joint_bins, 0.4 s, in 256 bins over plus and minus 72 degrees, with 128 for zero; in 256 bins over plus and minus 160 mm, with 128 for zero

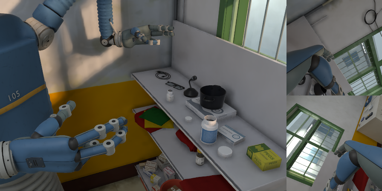R joints 134 43 11 134 -63 60 77, 584 -113 321, 15 98 8, 99 -15 -6, 154, tips 26 -18 196, 41 167 199, 11 168 200, -18 65 107. L joints 154 36 -59 134 -56 99 97, 485 645 353, 88 -47 9, -47 -88 -4, 154, tips 26 18 196, 41 -167 199, 11 -168 200, -18 -65 107. Torso joints 367. Camera 968 -629 710, -36 81 -46, 92 40 -2

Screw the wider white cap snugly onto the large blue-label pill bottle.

125 119 134 128 144 129 119 212 128 140 130 128 113 128 128 114 128 128 128 128 124 124 136 129 134 125 116 212 128 116 129 128 143 129 128 142 128 128 128 128 128
